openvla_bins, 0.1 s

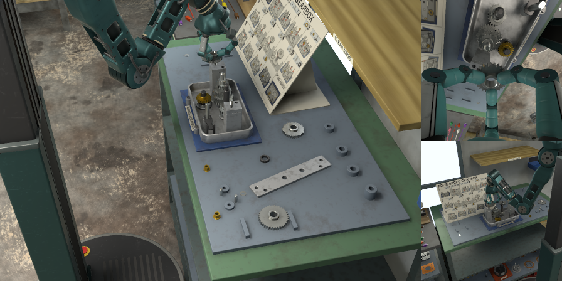R 5 -240 1630, 0 74 67, -100 4 -3, 22, tips 0 -20 136, 16 9 136, -17 10 136. Base. Camera 1941, -1 -75 -66

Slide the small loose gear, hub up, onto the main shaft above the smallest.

135 139 117 129 123 123 12 128 128 128 128 128 128 128 128 128 128 128 128
